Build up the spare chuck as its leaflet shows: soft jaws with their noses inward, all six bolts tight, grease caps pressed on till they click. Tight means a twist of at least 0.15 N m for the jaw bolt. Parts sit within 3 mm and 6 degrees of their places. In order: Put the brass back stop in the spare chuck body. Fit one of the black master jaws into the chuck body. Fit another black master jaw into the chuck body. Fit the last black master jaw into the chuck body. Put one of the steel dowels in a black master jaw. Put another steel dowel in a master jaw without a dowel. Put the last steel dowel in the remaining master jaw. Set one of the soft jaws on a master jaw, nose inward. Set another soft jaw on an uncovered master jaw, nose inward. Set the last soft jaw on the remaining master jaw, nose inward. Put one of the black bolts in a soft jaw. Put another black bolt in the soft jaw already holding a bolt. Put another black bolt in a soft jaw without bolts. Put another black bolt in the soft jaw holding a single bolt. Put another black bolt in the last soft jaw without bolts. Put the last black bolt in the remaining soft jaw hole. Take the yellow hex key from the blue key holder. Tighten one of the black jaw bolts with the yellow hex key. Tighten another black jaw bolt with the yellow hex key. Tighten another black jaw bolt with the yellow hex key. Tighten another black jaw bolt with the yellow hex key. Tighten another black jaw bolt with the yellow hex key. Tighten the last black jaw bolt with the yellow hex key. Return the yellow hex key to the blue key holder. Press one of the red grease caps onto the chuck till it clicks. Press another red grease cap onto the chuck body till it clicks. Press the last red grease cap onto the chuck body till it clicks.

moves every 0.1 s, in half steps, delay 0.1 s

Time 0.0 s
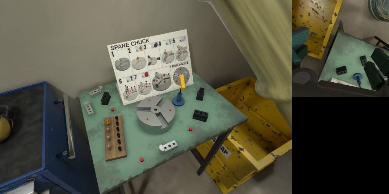C545 R616586349501600500414501449112e512490302

hold
R500494500
R500480500e500482500
R499464498e500464500
R499452498e499454498
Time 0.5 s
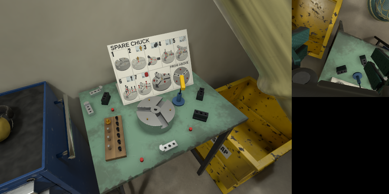C545 R617583349501600500414501449112e512489302

R499446498e498456496
R500452500e499456498
R500458500e500458500
R500462500e501460502
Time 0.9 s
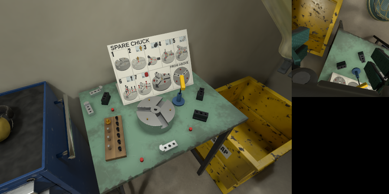C545 R616572349501600500414501449112e512479301

R500472500e501462506
hold
hold
hold
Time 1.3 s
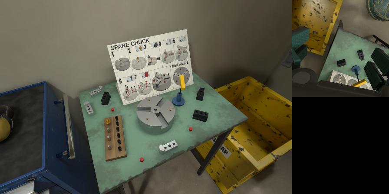C545 R617568349501600500414501449112e512471302

hold
R499496498
hold
R499498503
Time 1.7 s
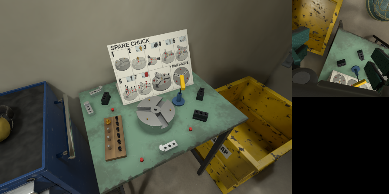C545 R617568349501600500414501449112e512472302

R500496509500502500500
R500494515503504501500e506494499
R499492522504506500500e511490499
R499488531504508500500e512490501
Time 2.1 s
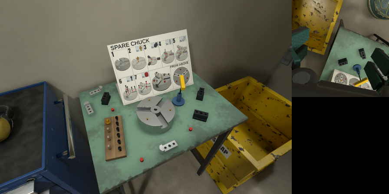C545 R616567352501600501413501450112e512471302

R498484543505508502500e514488502
R496484553508510503500e521486501
R493482565511512504500e524480500
R481486577512510507500e533474500
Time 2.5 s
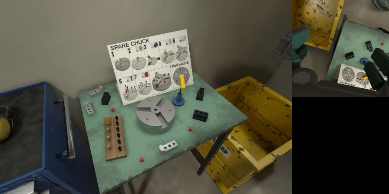C545 R616564362500600506410502457112e516469302

R463498581515506513500e540468497
R450512572515500517500e541468494
R439522559516496519500e540466490
R428530549516492521500e539466488
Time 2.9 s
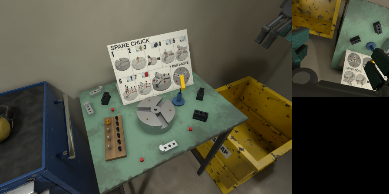C545 R608565378490598515409497460112e523463302

R418532541517490523500e540466486
R408532534517488523500e542466485
R399530530517486523500e543466482
R388524526516486525500e547464482
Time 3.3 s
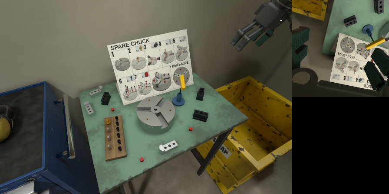C545 R590572387473593525413488452112e531457300

R381518520516486525500e549464482
R374508515518488525500e550464479
R367498509519488526500e553464475
R360488503517488527500e554466475
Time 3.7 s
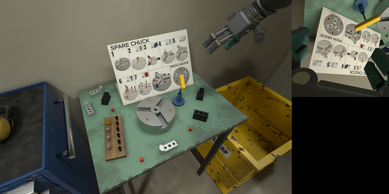C545 R564576392455583532421480442112e540450296

R358480498518488525500e556466474
R357472492519488522500e555466472
R359466486521490517500e553470471
R363460485525490510500e550472470
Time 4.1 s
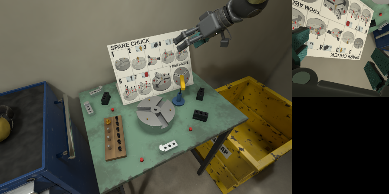C545 R533572392440570538430476433112e550443290

R368458482526490503500e543476469
R383464482527492492500e534478469
R410476482525498482500e521482470
R445490486520504473500e507488472
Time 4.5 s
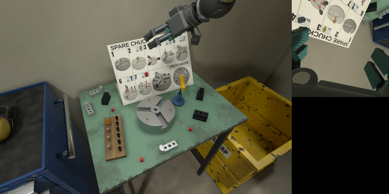C545 R507564389439564547434491426112e558438283

R480508494515510466500e491494476
R507522501509514463500e475500481
R528528503503518459500e467502482
R538528502500522458500e462504485
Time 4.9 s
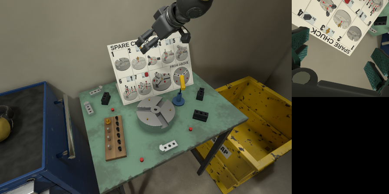C545 R504566388461572557429515431112e557436278

R538526500499524461500e459508488
R530522497495524465500e459512493
R511514495492524468500e461512496
R488510488488524475500e462512500
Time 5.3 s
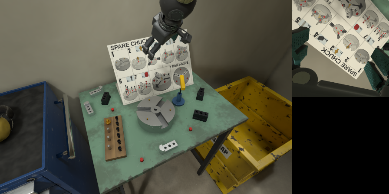C545 R511571388492580559425534443112e548438276

R463506482486522484500e462514504
R437504474482520491500e467516509
R419502467480520496500e473516513
R409498461478516501500e478514515
